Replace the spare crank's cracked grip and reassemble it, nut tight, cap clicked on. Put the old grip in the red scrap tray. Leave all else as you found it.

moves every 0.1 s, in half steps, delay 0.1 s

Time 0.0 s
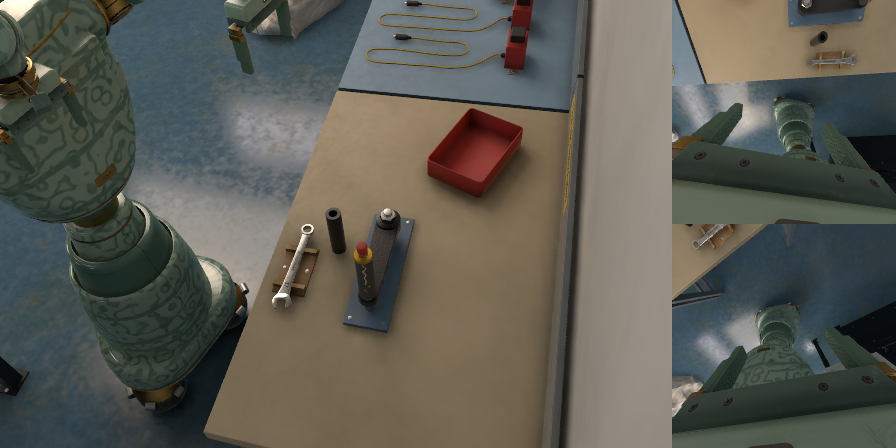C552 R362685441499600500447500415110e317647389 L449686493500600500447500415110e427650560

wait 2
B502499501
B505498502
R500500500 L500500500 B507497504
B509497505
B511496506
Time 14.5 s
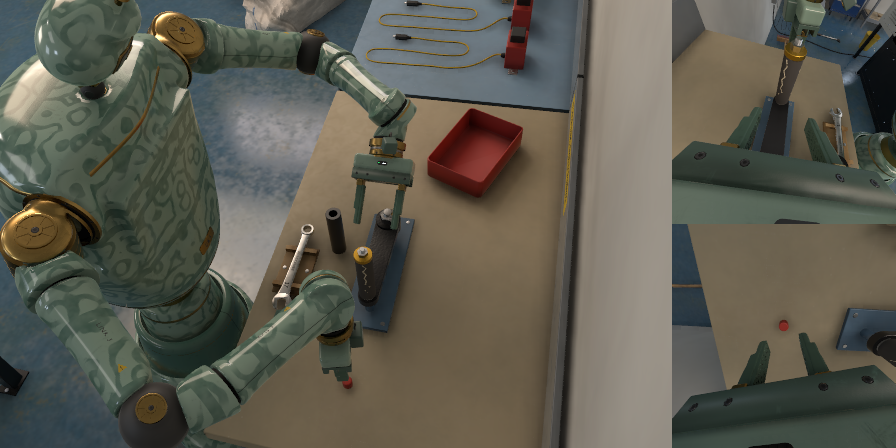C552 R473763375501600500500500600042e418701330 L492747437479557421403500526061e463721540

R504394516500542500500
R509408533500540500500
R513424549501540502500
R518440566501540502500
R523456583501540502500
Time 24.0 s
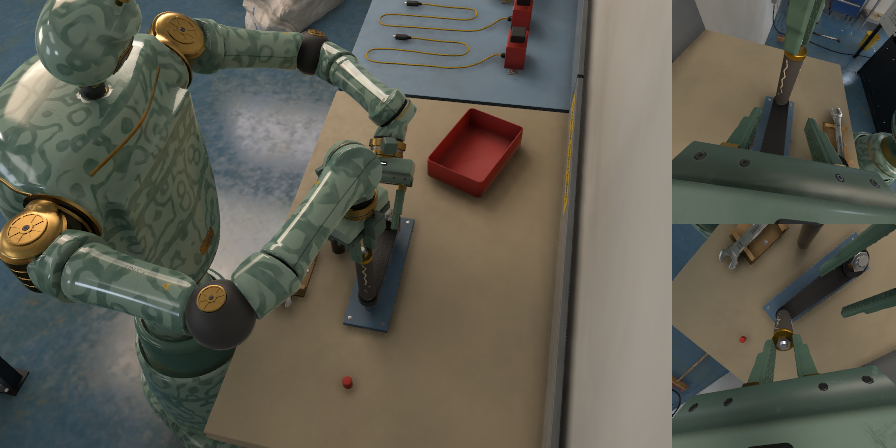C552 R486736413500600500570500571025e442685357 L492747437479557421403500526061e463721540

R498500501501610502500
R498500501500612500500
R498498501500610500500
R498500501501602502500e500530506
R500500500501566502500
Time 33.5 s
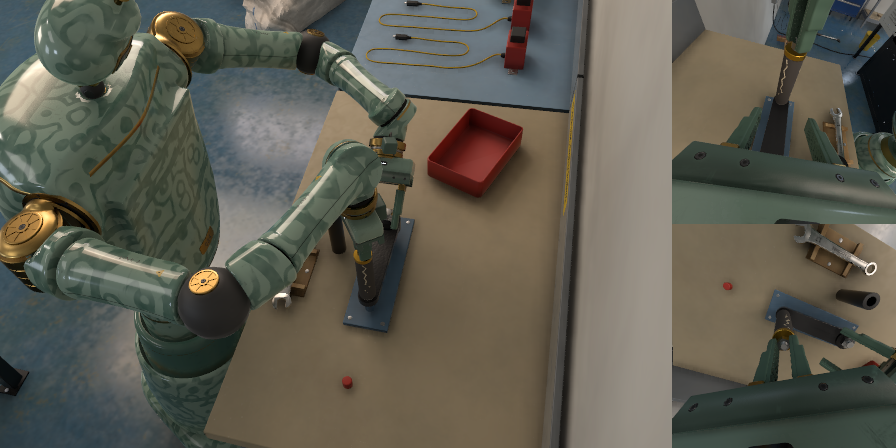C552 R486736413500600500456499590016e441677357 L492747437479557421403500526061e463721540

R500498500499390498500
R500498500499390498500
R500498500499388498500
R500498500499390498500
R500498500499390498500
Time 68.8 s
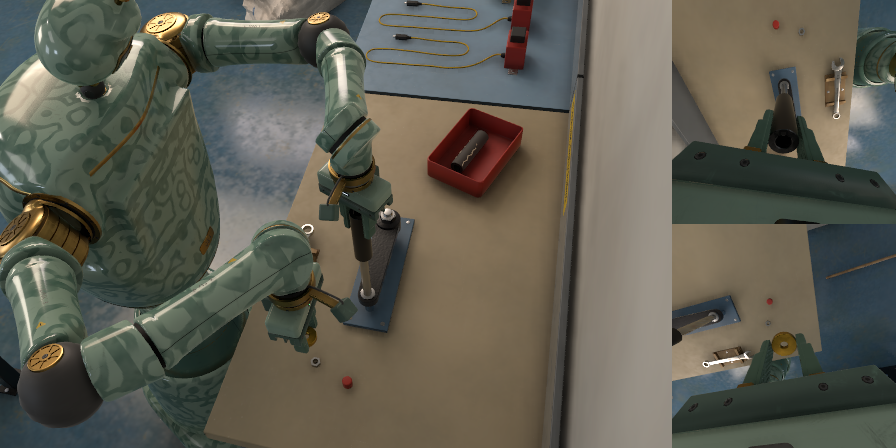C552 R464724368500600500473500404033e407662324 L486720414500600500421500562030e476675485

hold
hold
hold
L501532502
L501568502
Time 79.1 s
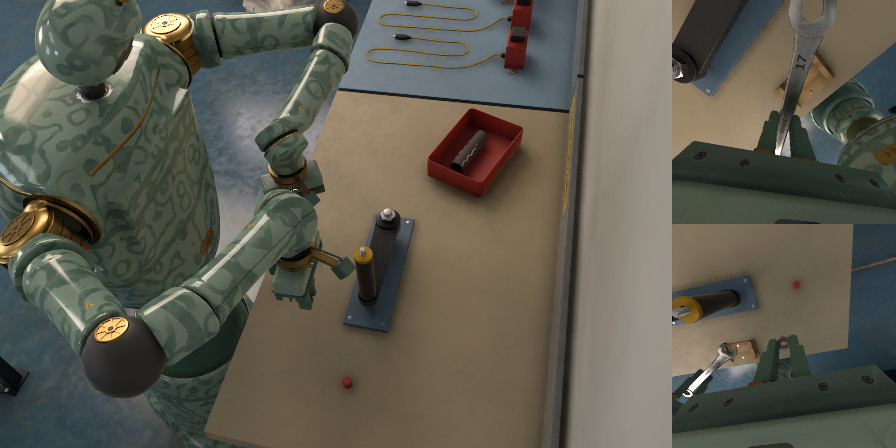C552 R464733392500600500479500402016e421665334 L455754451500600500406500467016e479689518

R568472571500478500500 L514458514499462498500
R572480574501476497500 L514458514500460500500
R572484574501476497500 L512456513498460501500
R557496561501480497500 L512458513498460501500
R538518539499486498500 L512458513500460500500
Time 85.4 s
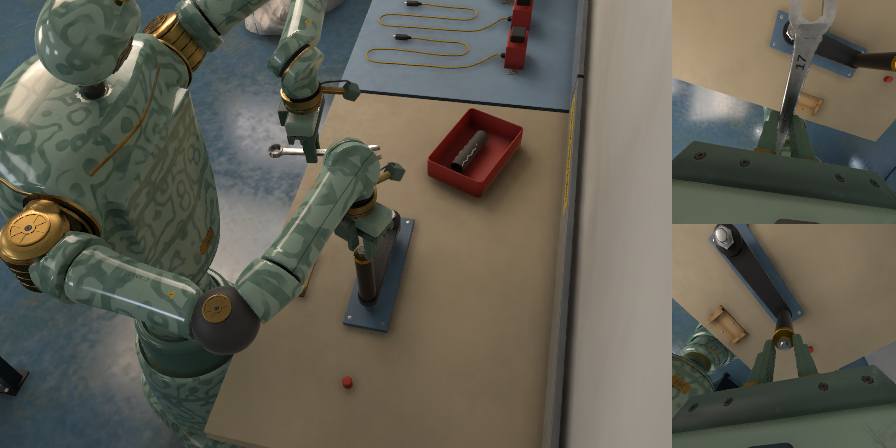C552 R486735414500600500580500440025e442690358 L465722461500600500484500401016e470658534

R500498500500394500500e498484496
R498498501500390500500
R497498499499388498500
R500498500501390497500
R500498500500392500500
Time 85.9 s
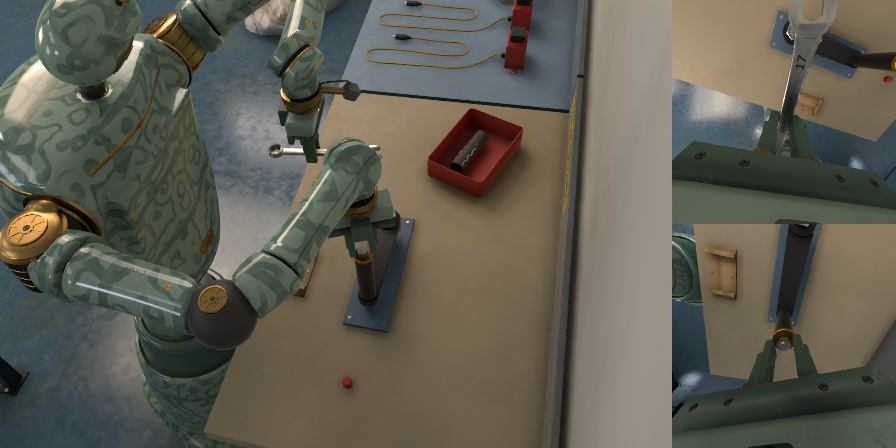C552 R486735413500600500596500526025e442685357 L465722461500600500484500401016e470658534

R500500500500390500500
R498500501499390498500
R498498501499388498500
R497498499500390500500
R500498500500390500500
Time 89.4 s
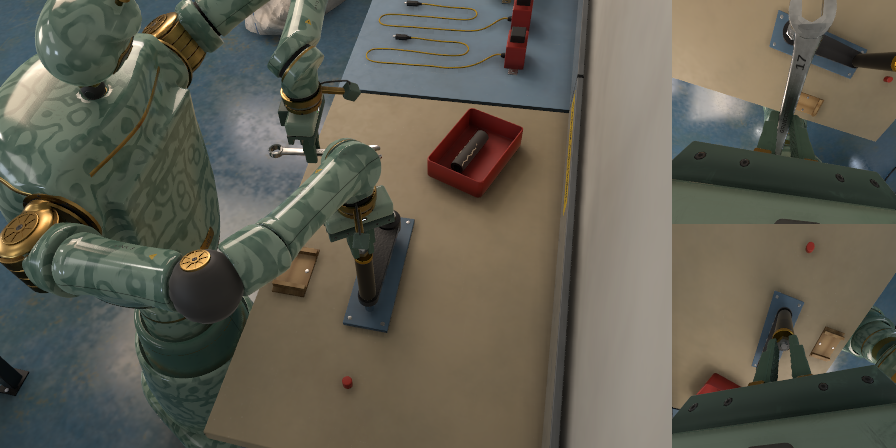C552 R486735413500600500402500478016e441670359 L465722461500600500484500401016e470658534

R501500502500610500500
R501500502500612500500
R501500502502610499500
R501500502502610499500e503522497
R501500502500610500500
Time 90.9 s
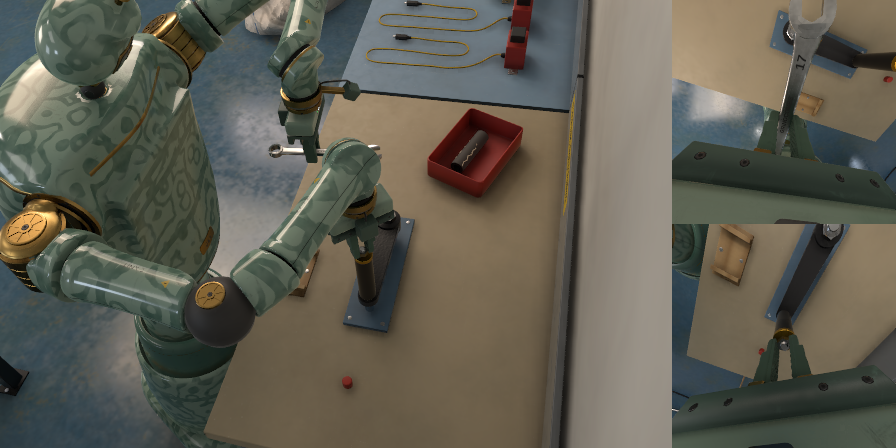C552 R486735414500600500594500533016e442683357 L465722461500600500484500401016e470658534

R500500500500610500500
R499500498500610500500
R499500498500602500500
R499500498500566500500
hold
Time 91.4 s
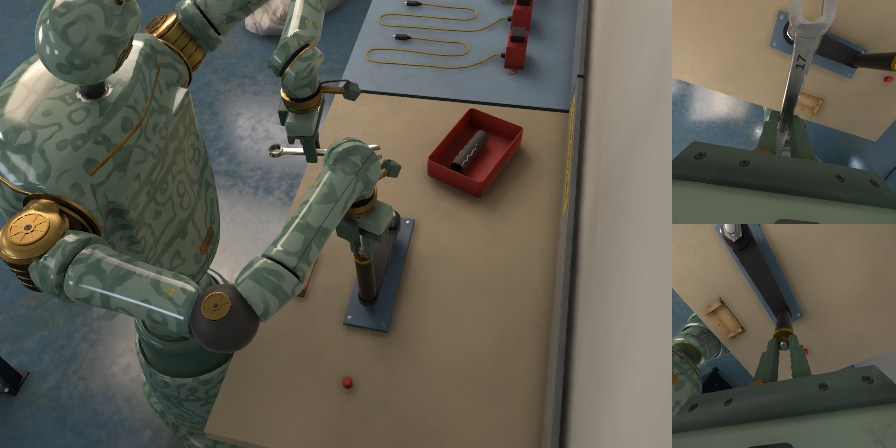C552 R486735414500600499582500443016e442689358 L465722462500600500484500401016e470658534

R497500499500504500500
hold
hold
R497500499500500500510
R497500499500500500509
hold
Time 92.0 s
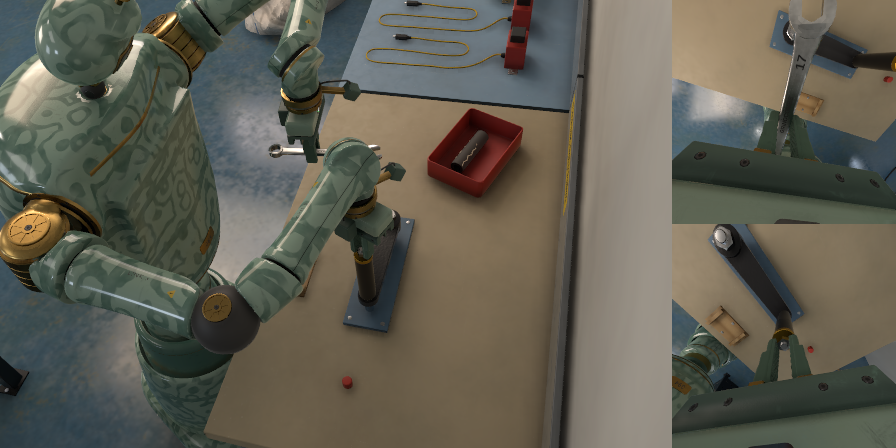C552 R486735414500600500579500438018e442690358 L465722461500600500484500401016e470658534

hold
R501498502500490500500
R501498502500454500500
R498498501500414500500
R497498499500392500500
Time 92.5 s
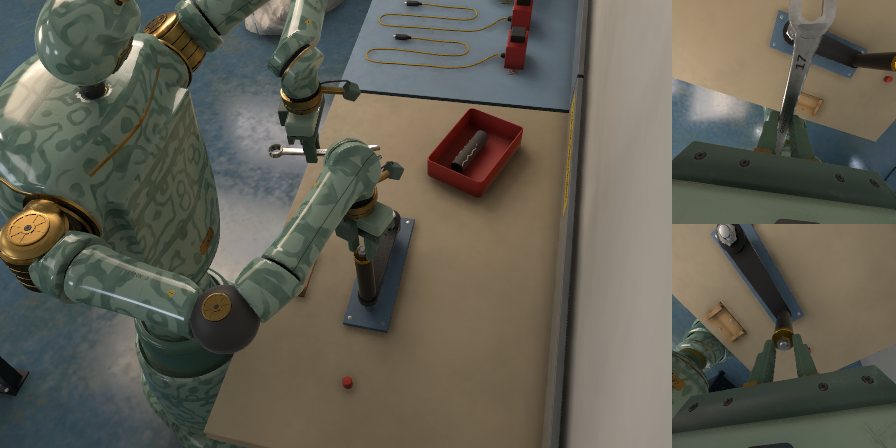C552 R486735414500600500586500449025e442689358 L465722461500600500484500401016e470658534

R498498501500390500500
R500498500500390500500e499484498
R500498500499390498500
R500500500499388498500
R498498501500390500500
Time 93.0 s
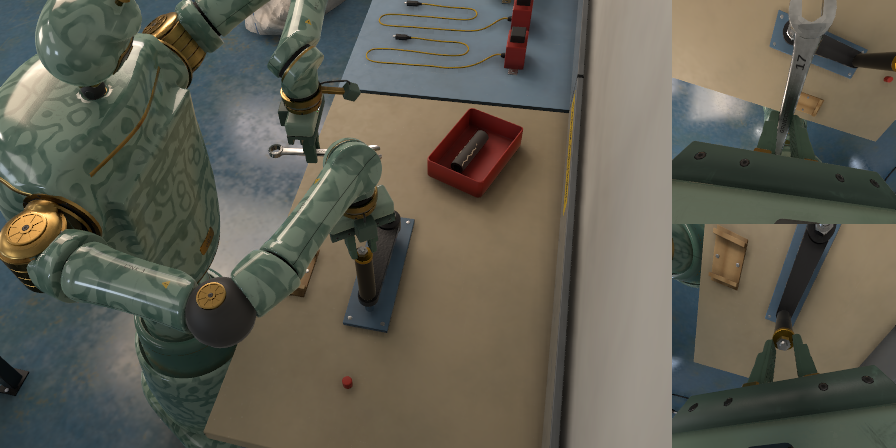C552 R486735413500600500590500544025e442683357 L465722461500600500484500401016e470659534

R498498501500390500500
R498498501500392500500
R498500501500388500500
R500500500500388500500
R499498498499390498500
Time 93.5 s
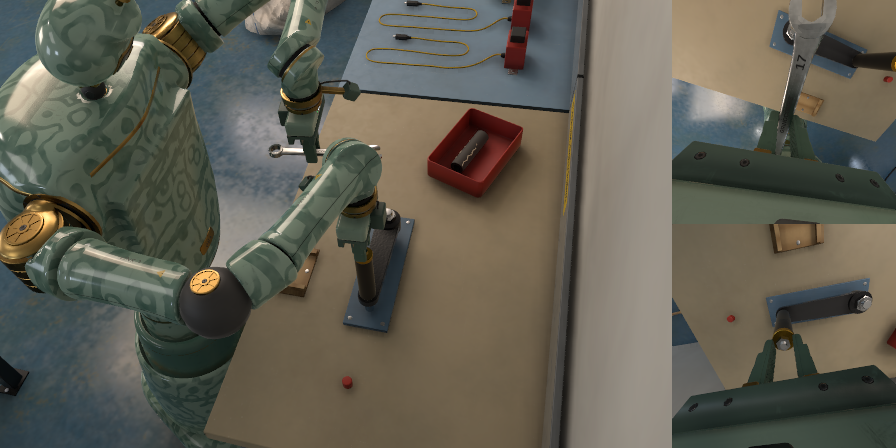C552 R486735414500600500510500599025e442677358 L465722461500600500484500401016e470658534

R497498499499392498500
R498498501500390500500
R498498501500388500500
R500498500500390500500
R500500500500390500500
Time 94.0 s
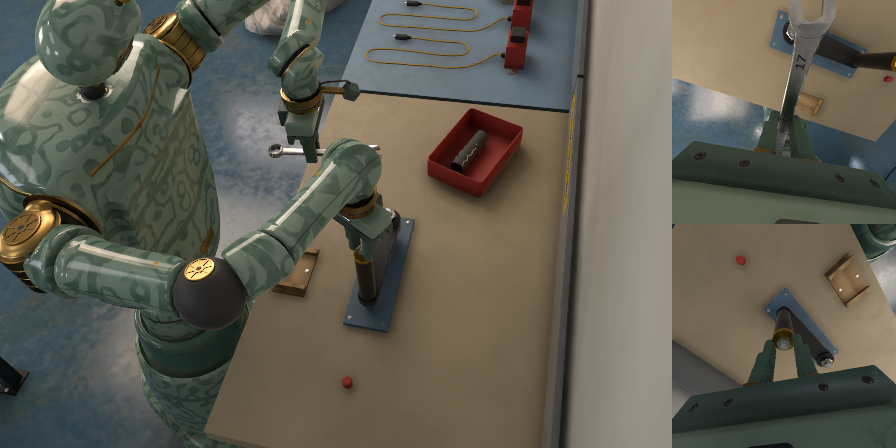C552 R486735414500600500422500562025e441673358 L465722461500600500484500401016e470658534

R498500501500390500500
R498498501500390500500
R500498500499390498500
R500500500499388498500
R500498500500390500500
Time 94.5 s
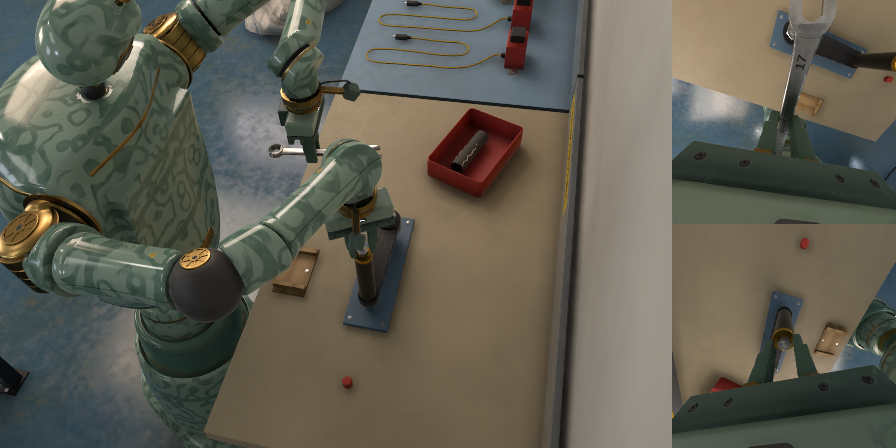C552 R486735414500600500406500467025e441669359 L465722461500600500484500401016e470658534

R497498499498390501500
R498498501499390498500
R498498501500396500500
R499498498500434500500
R500500500500474500500
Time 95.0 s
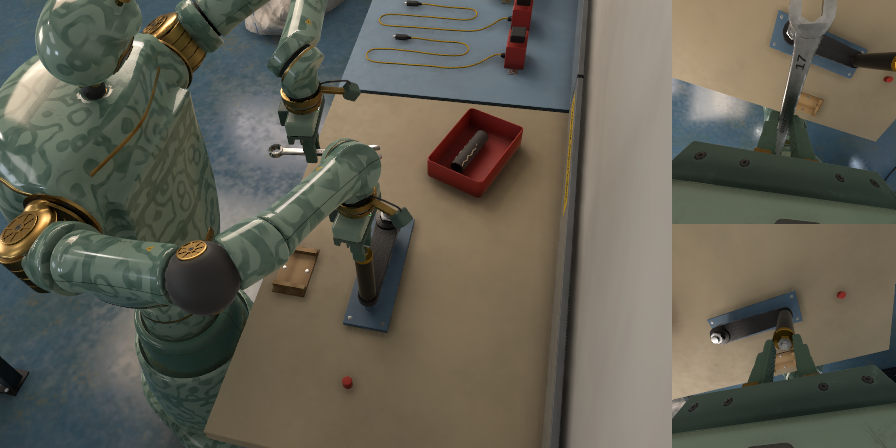C552 R486735414500600500475500403025e440666360 L465722461500600500484500401016e470658534

hold
R498500501500500500475
hold
hold
hold
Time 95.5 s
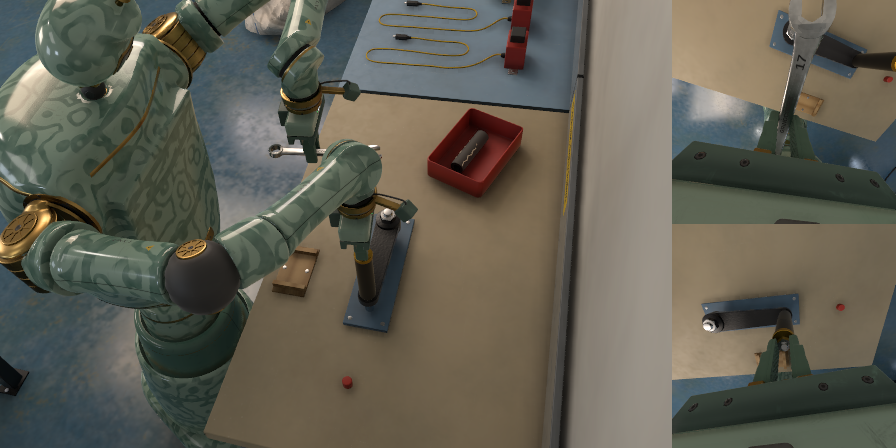C552 R486735413500600500487500401016e440666360 L465722461500600500484500401016e470658534

R498498501500508500500
R498498501500546500500
R498498501500586500500e503516497
R498498501500606500500
R498498501502610499500
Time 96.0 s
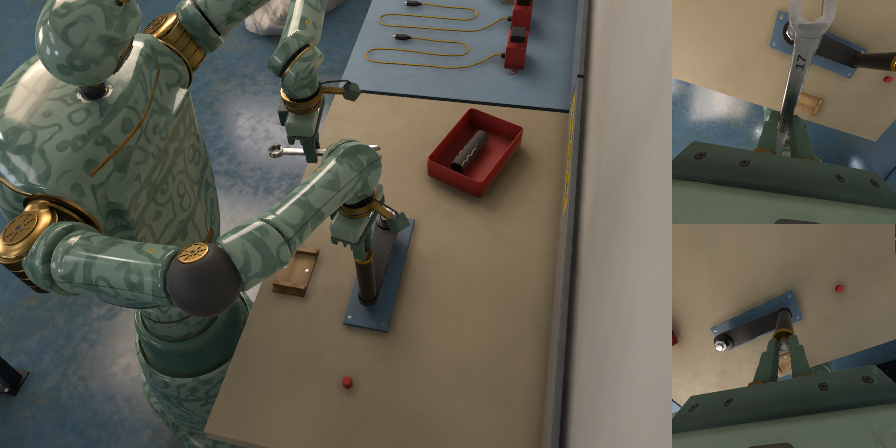C552 R486735413500600500448500415016e441667360 L465722461500600500484500401016e470658534

R498498501503610501500
R499498503503610501500
R499498503502610499500
R499498503502610499500
R499498503502610499500
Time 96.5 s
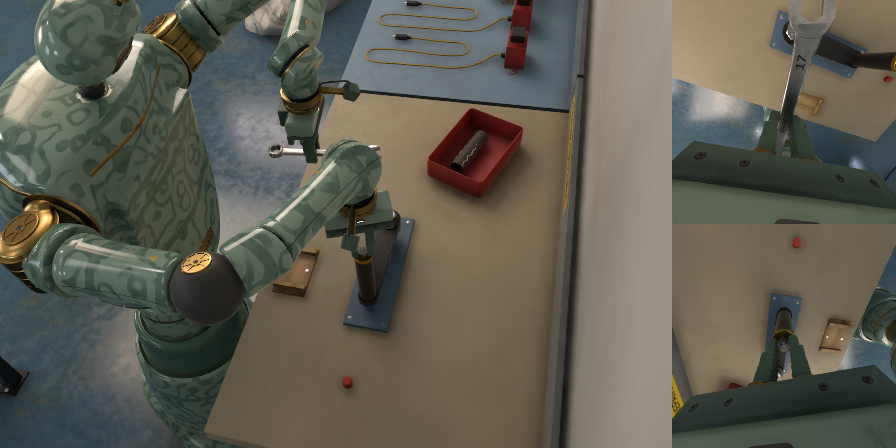C552 R486736413500600500400500498016e441670359 L465722461500600500484500401016e470658534

R501498502502610499500
R501498502502612499500
R501498502502612499500
R501498502500610500500
R501498502500610500500
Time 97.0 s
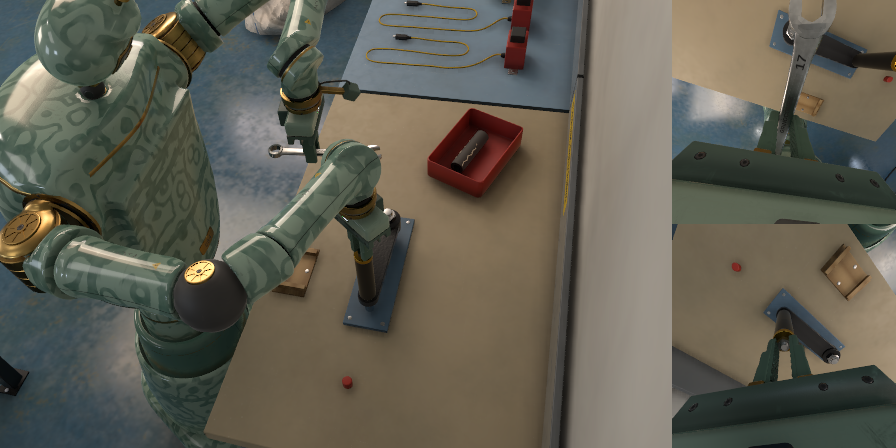C552 R486736413500600500445500584016e441674358 L465722461500600500484500401016e470658534

R501498502502610499500
R501498502502612499500
R501498502502610499500e500524496
R502498499500608500500
R502498499500612500500
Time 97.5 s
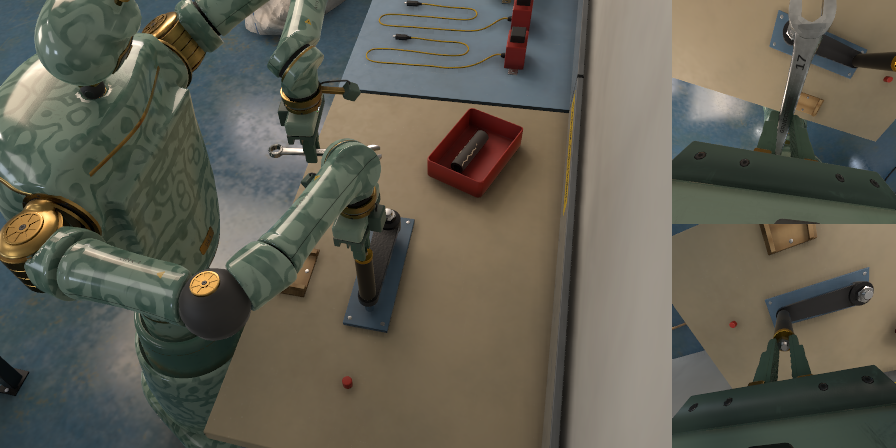C552 R486736414500600500541500591016e442678357 L465722461500600500484500401016e470658534

R502498499502610499500
R500498500502612499500
R500498500500610500500
R500500500500610500500
R499500498500610500500e500530500
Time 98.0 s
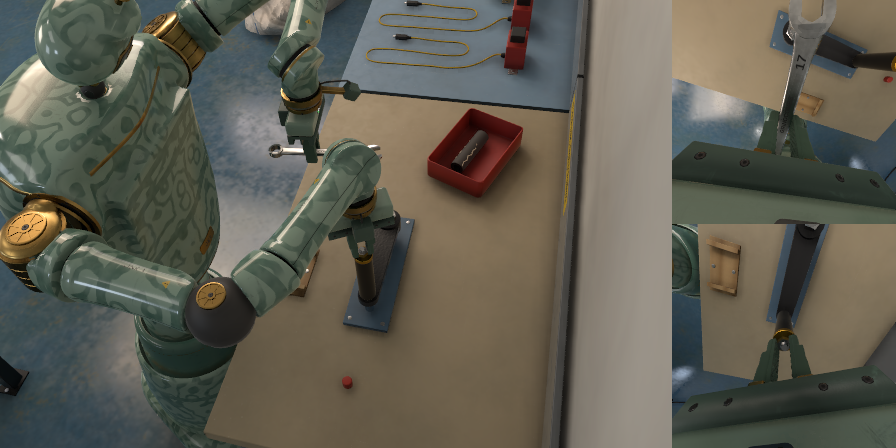C552 R486736414500600500599500514016e442684357 L465722461500600500484500401016e470658534

R499500498500610500500
R499498498503602501500
R497498499502566499500 L497498499
R497498499500526500500
hold
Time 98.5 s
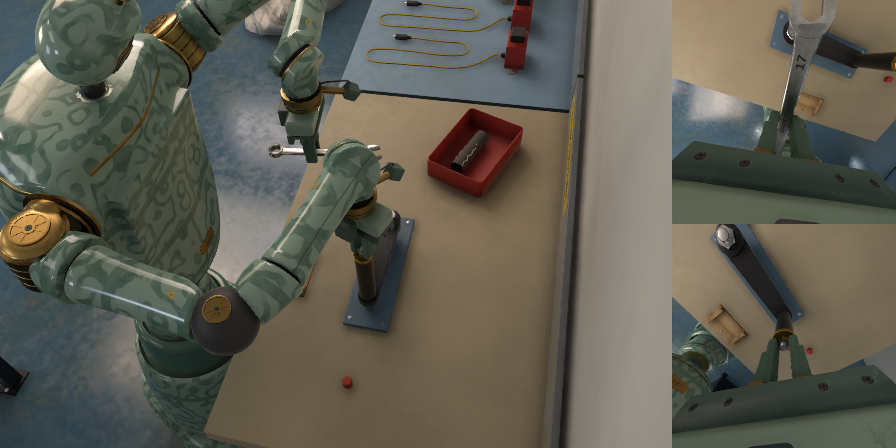C552 R486736414500600500579500439016e442690358 L465722461500600500484500401016e470658534

hold
R497498499500498500510
R497498499500498500509
hold
hold
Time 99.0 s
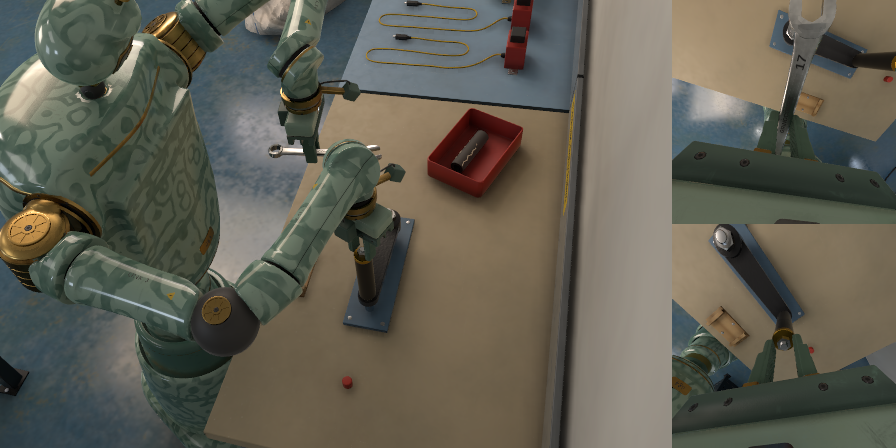C552 R486736413500600500579500438025e442690358 L465722461500600500484500401016e470658533

R500500500498492501500
R500500500500454500500
R498498501500414500500
R498498501500394500500
R498498501499390498500
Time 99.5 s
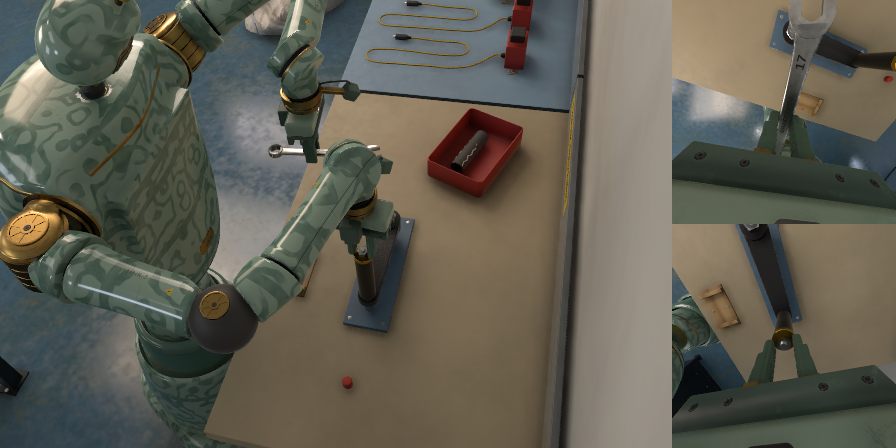C552 R486736413500600500597500475025e442688357 L465722461500600500484500401016e470658533

R500500500499388498500
R500498500499390498500
R498498501500390500500
R498498501500390500500
R500498500499388498500
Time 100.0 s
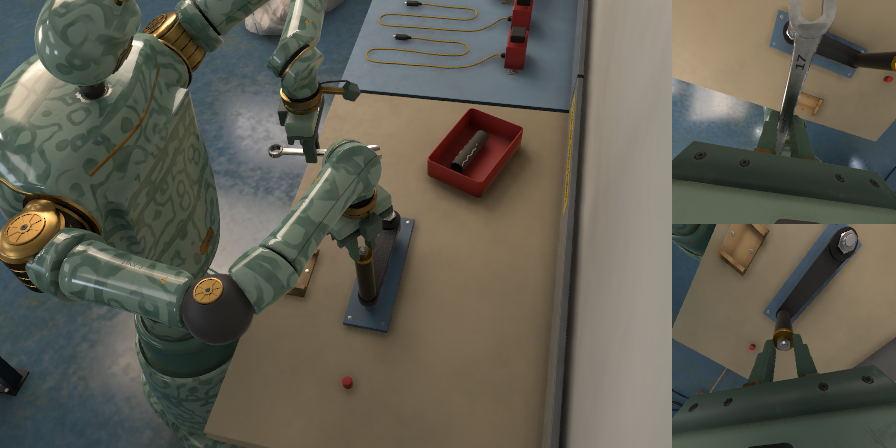C552 R486736414500600500572500569025e442681357 L465722461500600500484500401016e470658534

R500500500499390498500
R497500499500390500500
R497498499500390500500
R500498500499390498500
R500498500499392498500e498488501
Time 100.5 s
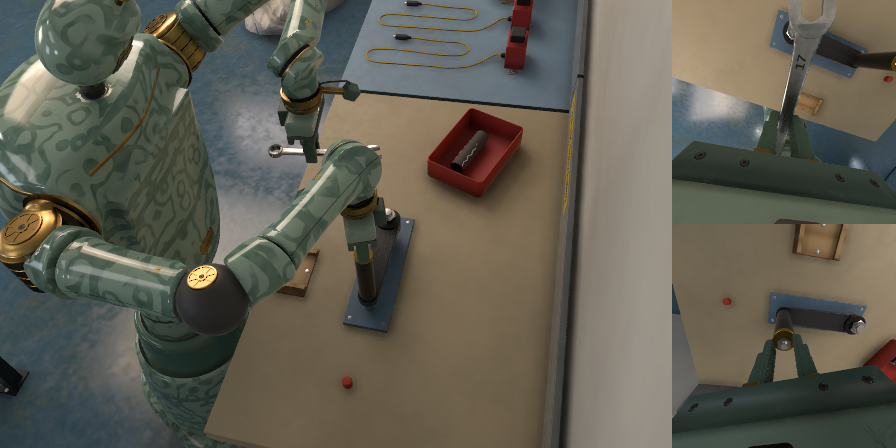C552 R486736413500600500480500598025e441676358 L465722461500600500484500401016e470658534

R498498501500390500500
R498498501500388500500
R498500501500388500500
R500500500499392498500
R500498500499392498500
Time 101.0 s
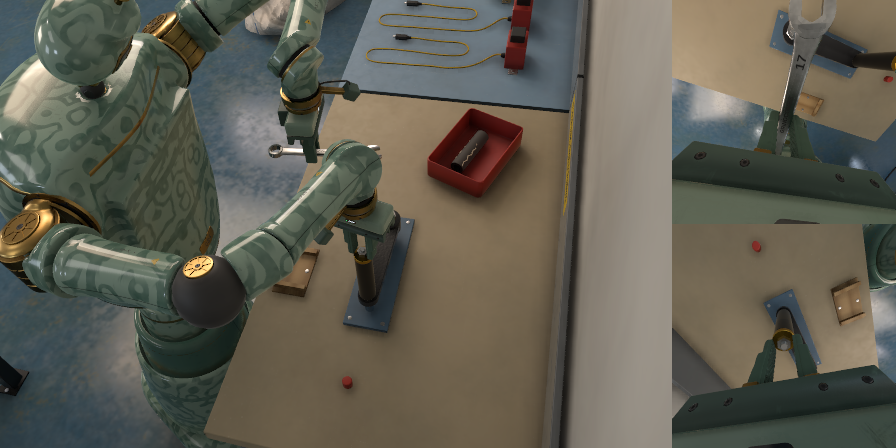C552 R486736413500600500407500536025e441672358 L465722461500600500484500401016e470658534

R498498501500388500500
R498498501498390501500
R500500500499390498500
R500498500499388498500
R497498499500388500500
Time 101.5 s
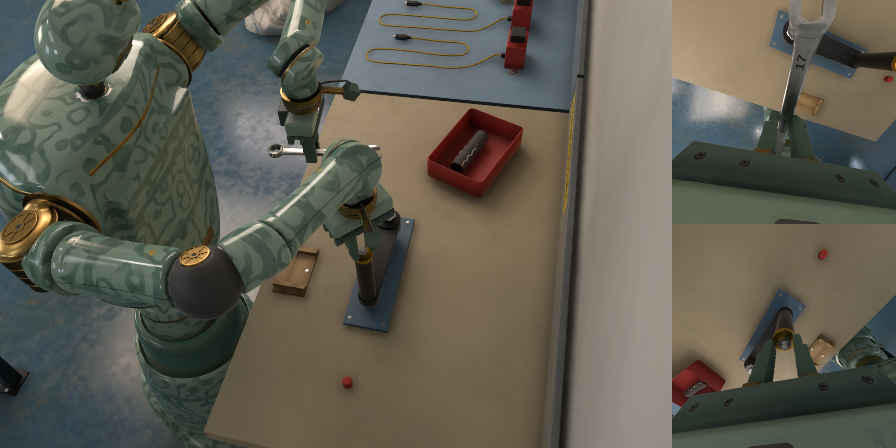C552 R486736414500600500420500440025e441668359 L465722461500600500484500401016e470658533

R498498501498390501500
R498500501498398501500
R500500500500436500500
R500498500500474500500
hold
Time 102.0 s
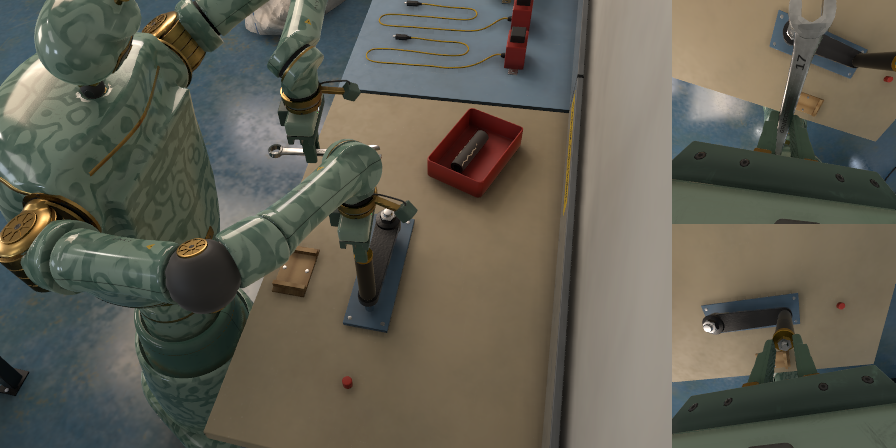C552 R486736414500600500486500401025e440666360 L465722461500600500484500401016e470658534

R498498501500500500475
hold
hold
hold
R498500501500508500500
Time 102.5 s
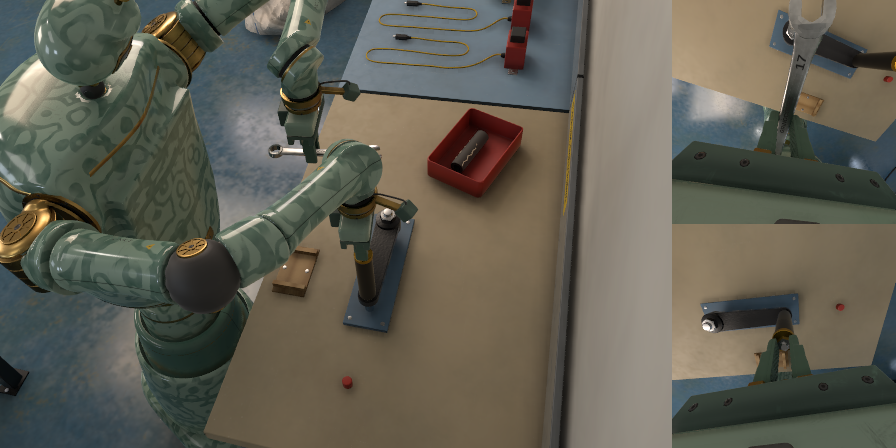C552 R486736413500600500487500401016e440666360 L465722461500600500484500401016e470658533

R498500501500546500500
R498500501502586499500e502514495
R498500501502606499500
R498500501502610499500
R498500501502610499500
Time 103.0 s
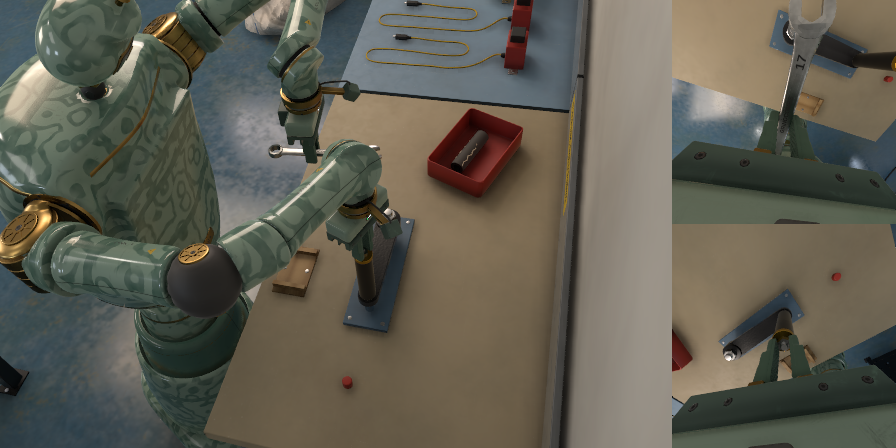C552 R486736413500600500432500427016e441668360 L465722461500600500484500401016e470658533

R499500503503612501500
R499500503503610501500
R499500503502612499500
R499500503502612499500
R501500502502610499500
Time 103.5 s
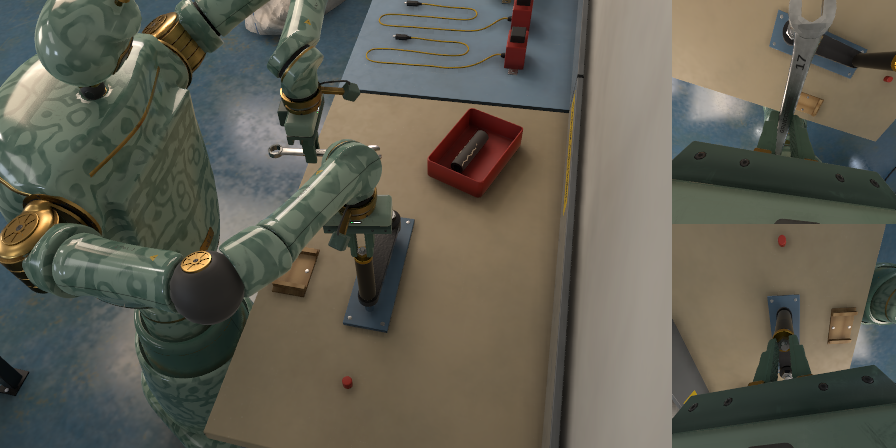C552 R486736413500600500402500519016e441670359 L465722461500600500484500401016e470658533

R501500502502610499500e502522495
R501500502502610499500
R501500502502610499500
R501500502500610500500
R501500502500610500500
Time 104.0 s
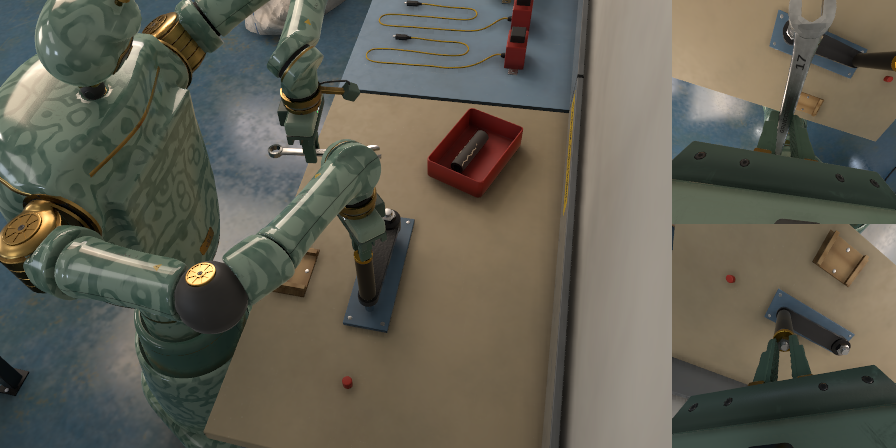C552 R486736413500600500463500593016e441674358 L465722461500600500484500401016e470658534

R501500502502610499500
R501500502502612499500
R500500500502612499500
R500500500502612499500
R500500500503610501500e502528499
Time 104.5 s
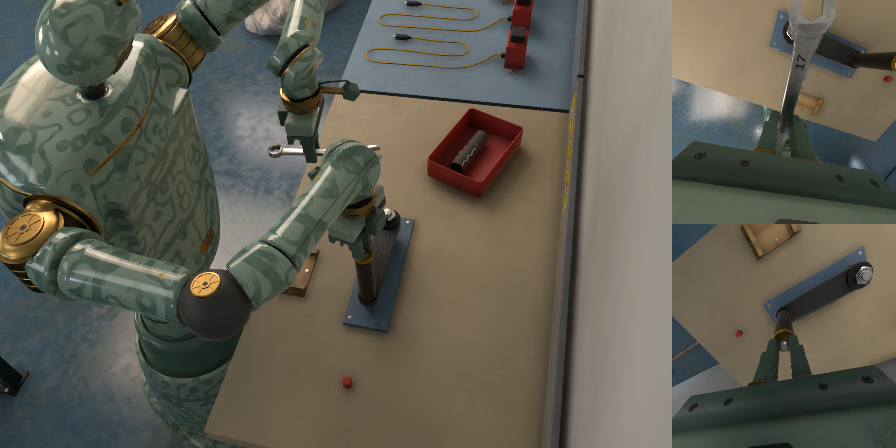C552 R486736414500600500559500581016e442679357 L465722461500600500484500401016e470658534

R500500500503610501500
R500500500500610500500
R500500500500612500500
R500500500500610500500
R499500498503610501500
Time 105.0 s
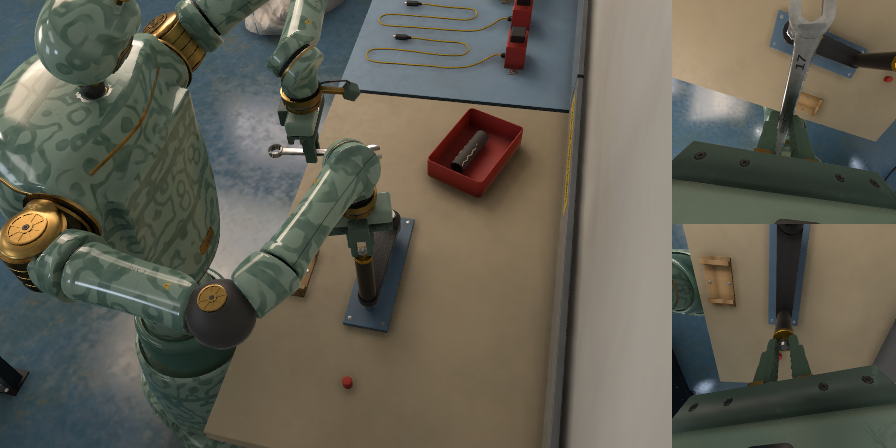C552 R486736414500600500600500493016e442685357 L465722461500600500484500401016e470658534

R499500498503602501500
R497500499500566500500
R497500499500526500500
hold
hold
